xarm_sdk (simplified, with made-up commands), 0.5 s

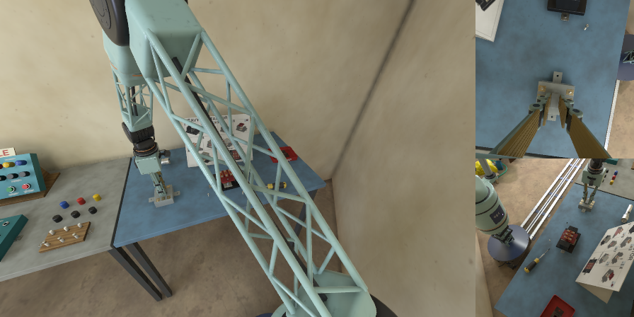R 750 331 64, 0 0 -100, -100 2 0, 22. Base. Head -20 38. Camera 61 180 725, 74 -27 -61, -34 -94 0
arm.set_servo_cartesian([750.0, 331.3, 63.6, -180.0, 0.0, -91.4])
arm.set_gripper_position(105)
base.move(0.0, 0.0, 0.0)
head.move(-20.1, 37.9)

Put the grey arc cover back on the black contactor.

arm.set_servo_cartesian([749.9, 331.3, 69.5, -180.0, 0.0, -91.4])
arm.set_gripper_position(0)
